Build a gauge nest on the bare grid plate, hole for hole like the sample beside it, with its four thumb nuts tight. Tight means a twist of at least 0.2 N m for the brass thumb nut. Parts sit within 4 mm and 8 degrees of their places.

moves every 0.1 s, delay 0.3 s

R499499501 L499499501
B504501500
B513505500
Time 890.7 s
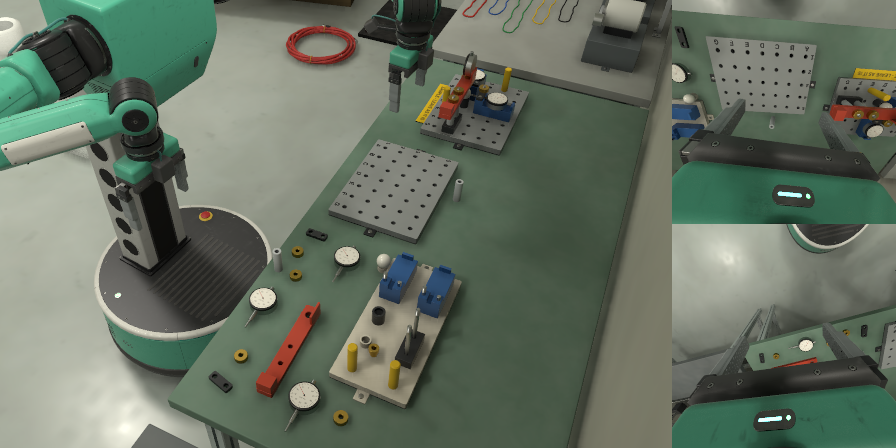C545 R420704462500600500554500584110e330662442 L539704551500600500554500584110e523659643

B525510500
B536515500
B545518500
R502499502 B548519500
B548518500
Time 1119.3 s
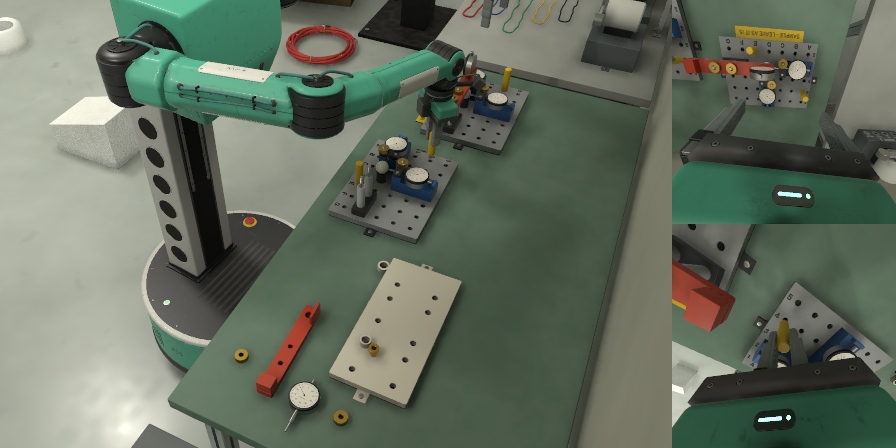C545 R558741558500600500533500406017e490671495 L599694624500600500554500584110e544665695

hold
R499499500
R499501500
R498503499
R498504499
R498504499
R499504500
R499504500
R498505501
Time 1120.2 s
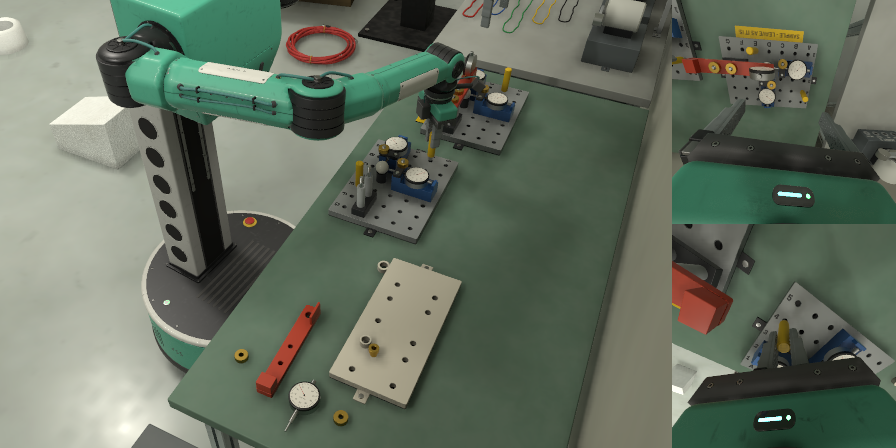C545 R558742558500600500533500406017e490671495 L599694624500600500554500584110e544665695

R498503501
R498503501
R498502501
hold
hold
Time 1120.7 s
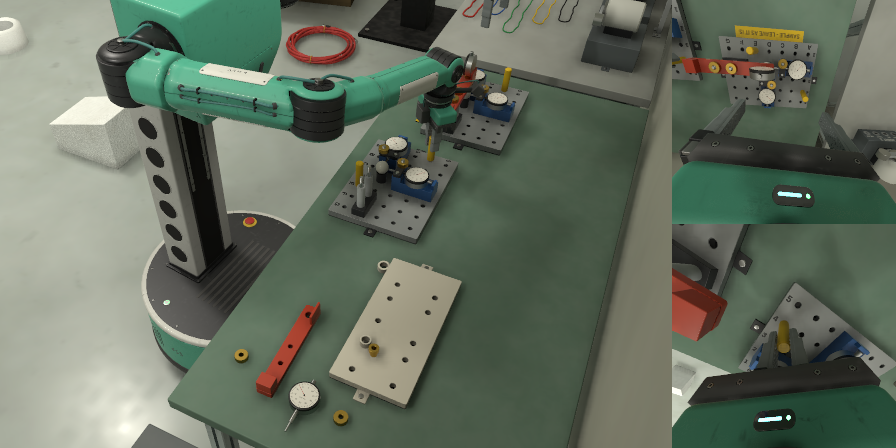C545 R558745557500600500533500406017e490673495 L599694624499600500554500584110e544665695

R499500501500500500511
hold
hold
hold
hold
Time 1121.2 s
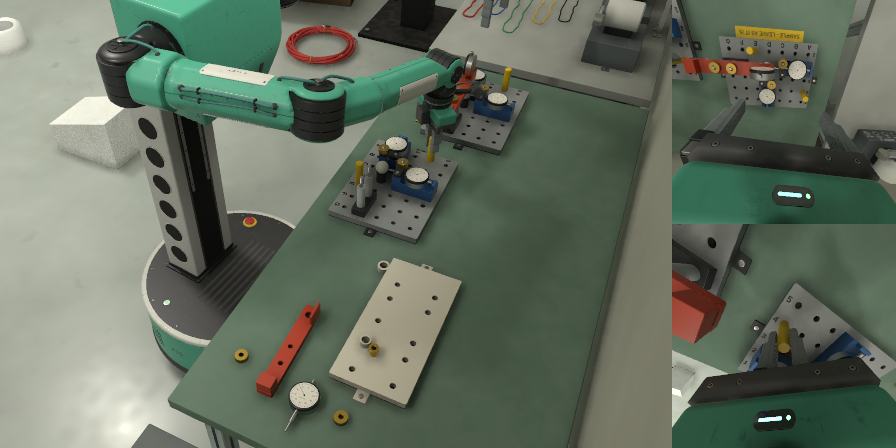C545 R558746558500600499533499406027e490673496 L599694624500600500554500584110e544665695

R498498499
hold
hold
hold
hold
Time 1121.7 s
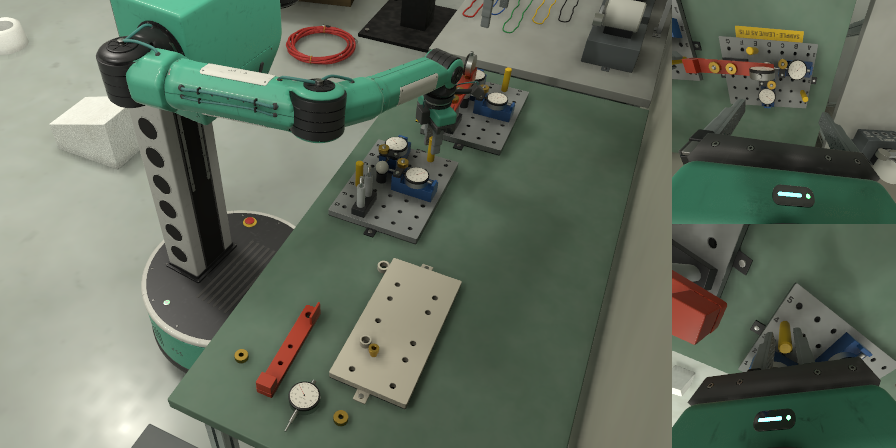C545 R558746558500600499533499406028e490673495 L599694624500600500554500584110e544665695

hold
R499499499
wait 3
R498491499
R498482499
R498470499
R497460498
R493454490500498500500
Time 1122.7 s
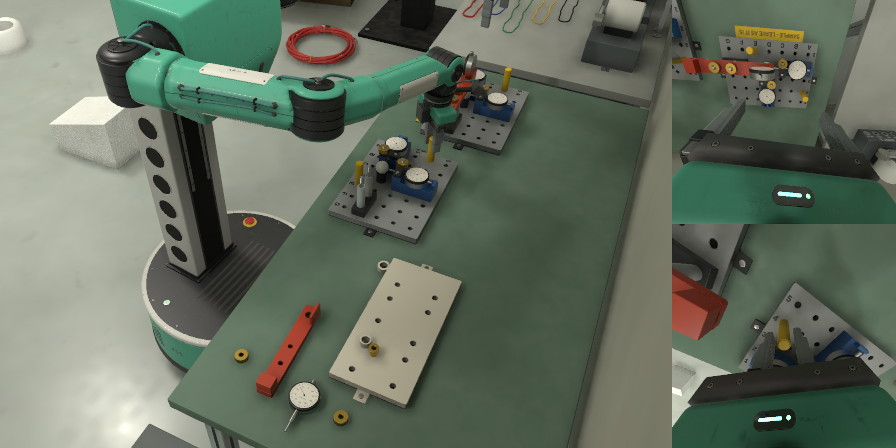C545 R558743557500600499533499406028e490672495 L599694624499600500554500584110e544665695

R488455481500496500526
R481464469500495500500
R476474461500494500500
R474485456500493500500e475489460
R473494454500492501500
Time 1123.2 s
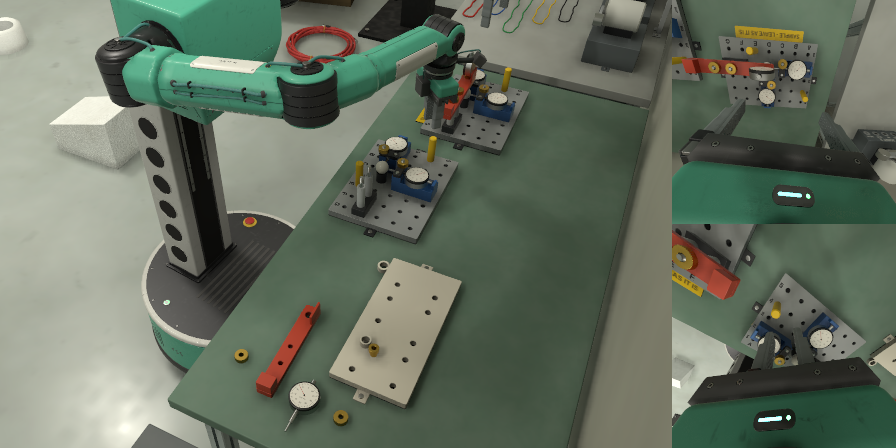C545 R554722552501600499536499407028e487661490 L599694624499600500554500584110e544665695

R472500454500492501500
R471505454500492501500
R472508454500493501500
R473510454500493500500
R473511455500492500500
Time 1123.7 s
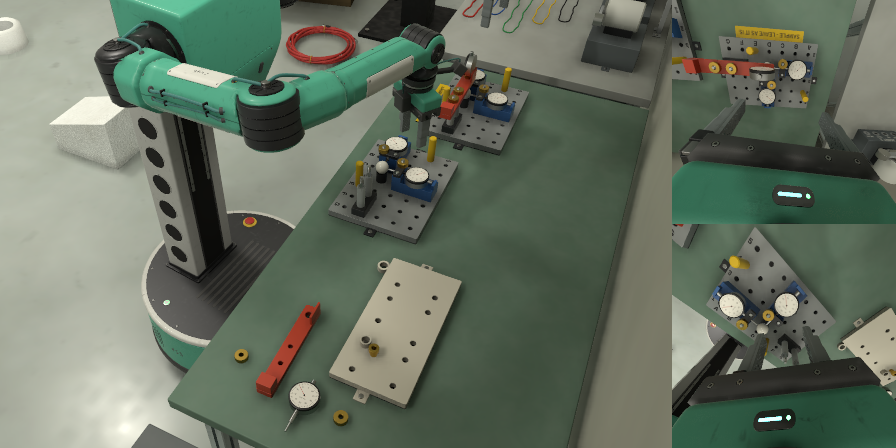C545 R540717527501600500549499413054e472656467 L599694624499600500554500584110e544665695

R472511455500492501500
R472512455500493501500
R473512455500493500500e463507476
R473511455500492500500e463505479
R473511455500492500500
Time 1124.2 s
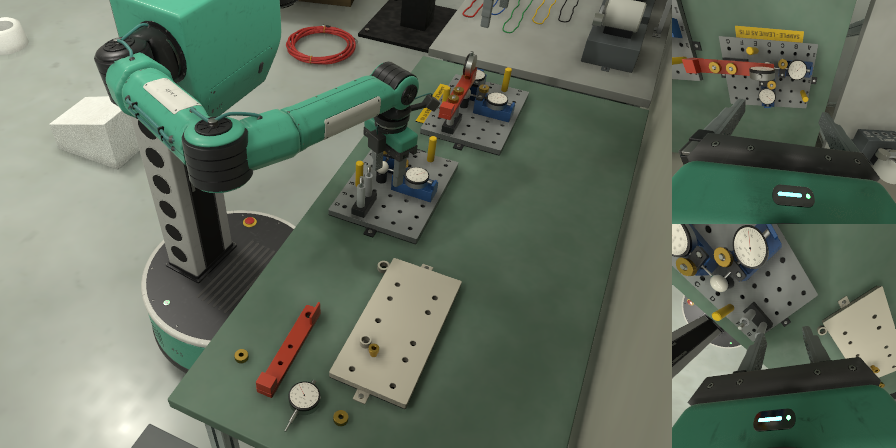C545 R525723502500600500561500421054e452660448 L599694624499600500554500584110e544665695

R473511455500493500500
R473511455500493500500
R473512456499493500500
R473512455499493500500e463506490
R473511455500492500500e463503492
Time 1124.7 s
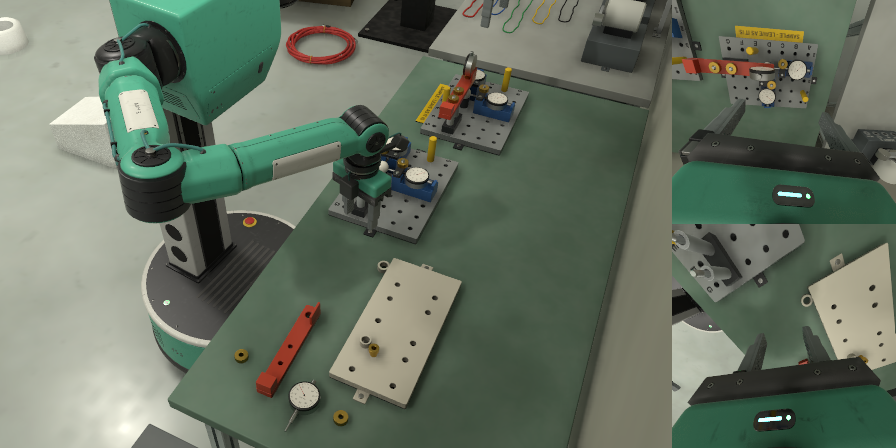C545 R510730478500600500572500431054e429665436 L599694624499600500554500584110e544665695

R473511455500492500500
R473512455500493500500
R473512455500493500500
R474511456499493500500
R474511456499493500500
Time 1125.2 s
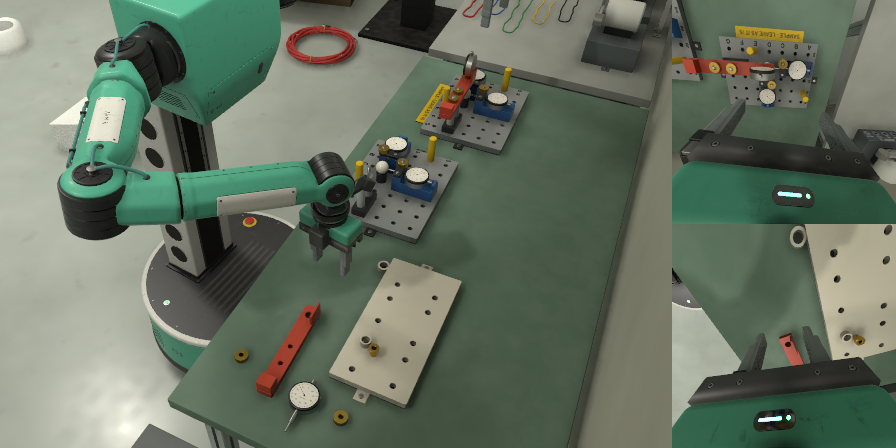C545 R495737453500600500582500442054e407668431 L599694624500600500554500584110e544665695

R474511457500493500500
R476511460500493500500e481502501
R480512467500494500500
R485512475499496500500
R489512484499498501500
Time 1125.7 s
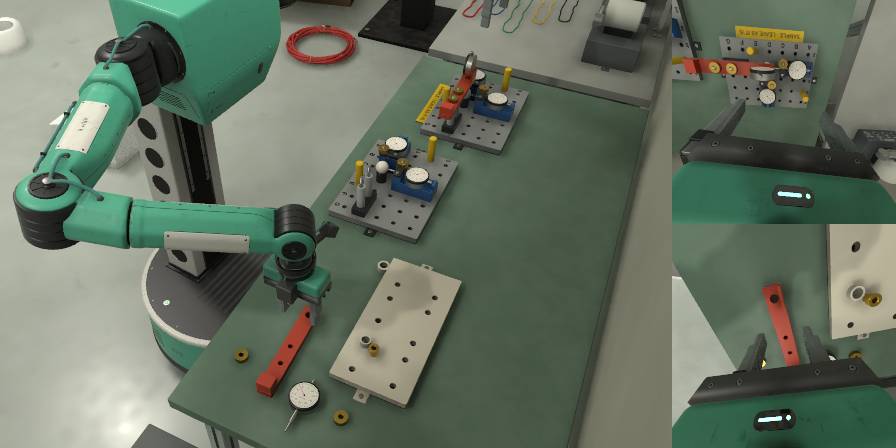C545 R481744429500600500589500454054e390672430 L599694624500600500554500584110e544665695

R495509493500499500500
R498505498
hold
hold
hold
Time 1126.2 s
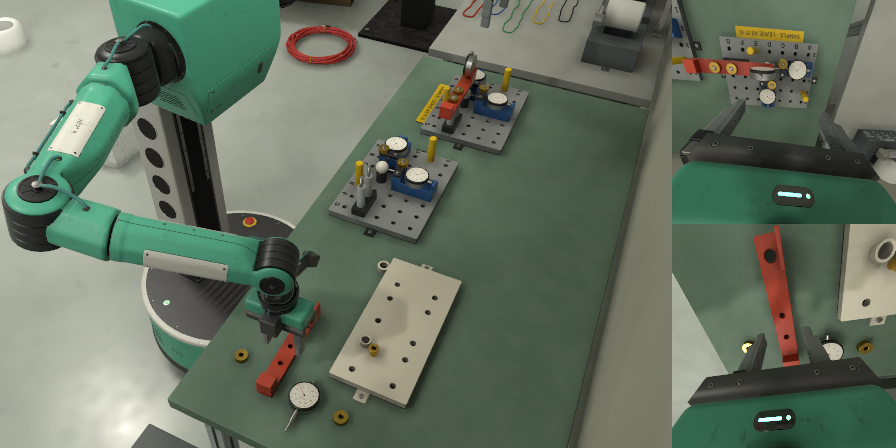C545 R475750419500600500591501459054e385674431 L599694624500600500554500584110e544665695

hold
hold
R500499502
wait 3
R499506500
R499512500
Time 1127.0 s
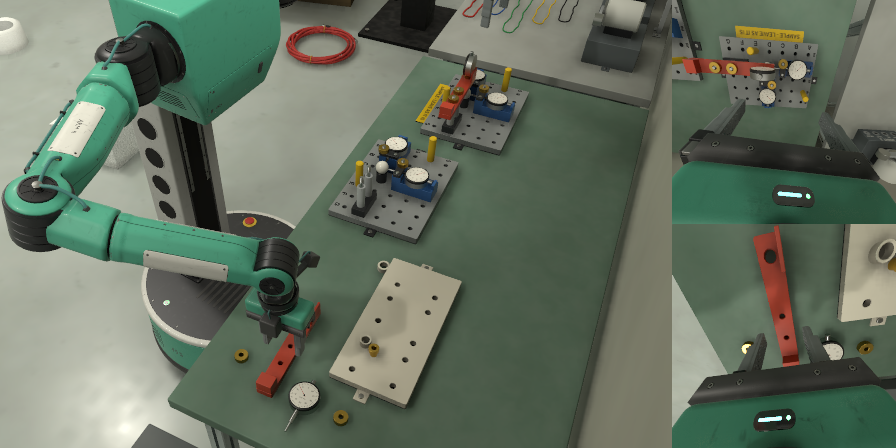C545 R475750419500600500591500459054e385674431 L599694624500600500554500584110e544665695

R500516500
R500517501499499500500
R499513501
R499508501500500500500
R499504500
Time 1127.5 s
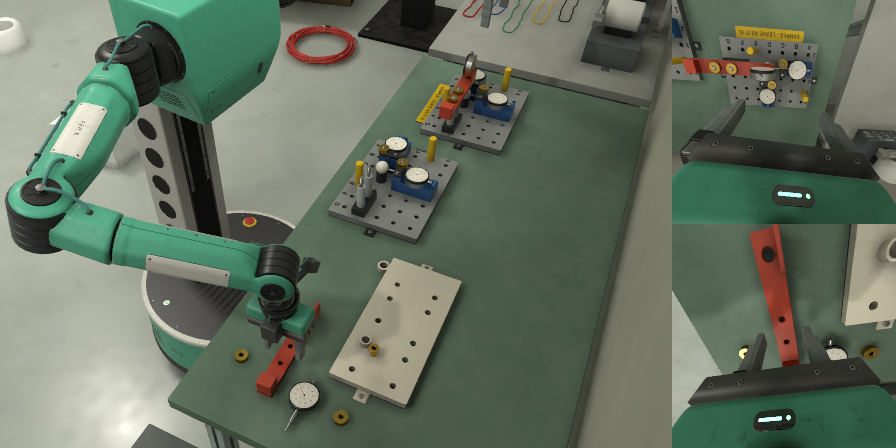C545 R475755419500600500591500459054e386676431 L599694624500600500554500584110e544665695

hold
hold
R499498501500500500466
hold
R499499500
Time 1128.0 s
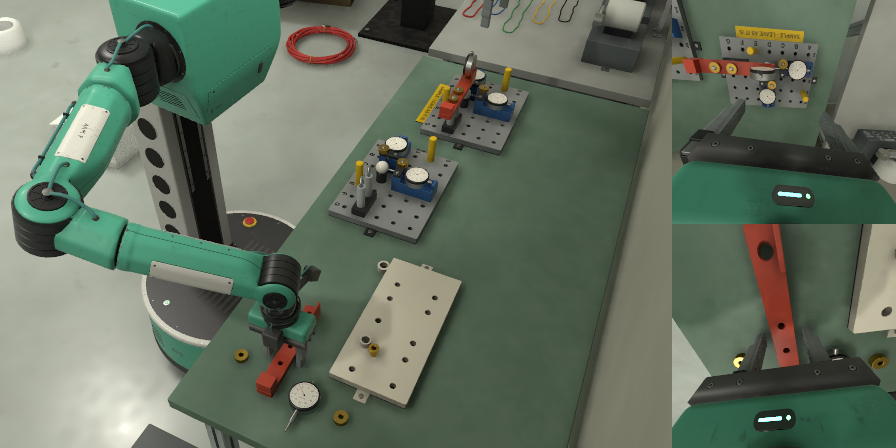C545 R475759419499600500592501460054e387677431 L599694624500600500554500584110e544665695

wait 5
R499500500
hold
hold
R499492500
R500484502
R503473510
